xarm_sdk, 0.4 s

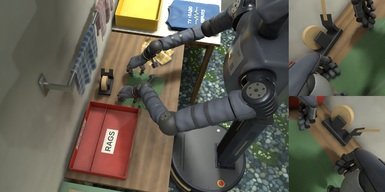R 532 -216 812, -2 0 -100, 97 24 -2, 33, tips 15 23 124, 21 71 125, 4 71 125, -13 71 122, -28 73 109. L 550 -46 804, -2 1 -100, -89 45 2, 44, tips 15 -18 124, 21 -77 126, 4 -77 126, -13 -77 122, -28 -79 109. Base. Camera 427 765 2099, 3 -54 -84, -99 -10 3
right.set_servo_cartesian([531.7, -216.0, 812.0, -178.9, -0.3, 103.7])
right.set_gripper_position(289)
right.move_thumb(15.0, 23.0, 124.1)
right.move_index(20.8, 70.6, 125.4)
right.move_middle(3.6, 70.9, 125.1)
right.move_ring(-12.6, 71.3, 121.5)
right.move_little(-27.9, 73.1, 109.4)
left.set_servo_cartesian([549.8, -45.6, 803.9, 178.9, 0.1, -116.7])
left.set_gripper_position(391)
left.move_thumb(14.9, -17.5, 124.4)
left.move_index(21.0, -76.6, 125.6)
left.move_middle(3.9, -76.8, 125.6)
left.move_ring(-12.7, -77.1, 121.9)
left.move_little(-27.9, -79.0, 109.4)
base.move(0.0, 0.0, 0.0)

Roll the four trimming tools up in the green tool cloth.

right.set_servo_cartesian([529.4, -217.2, 810.0, -178.7, -0.3, 101.8])
right.set_gripper_position(388)
right.move_thumb(14.9, 17.2, 124.0)
right.move_index(20.8, 76.4, 125.3)
right.move_middle(3.6, 76.7, 125.1)
right.move_ring(-12.6, 77.2, 121.5)
right.move_little(-27.9, 79.0, 109.5)
left.set_servo_cartesian([555.2, -44.5, 803.0, 178.6, -0.1, -118.1])
left.set_gripper_position(398)
left.move_thumb(14.7, -17.7, 124.7)
left.move_index(20.9, -76.5, 125.5)
left.move_middle(3.9, -77.1, 125.7)
left.move_ring(-12.6, -76.9, 121.9)
left.move_little(-27.9, -79.3, 109.4)
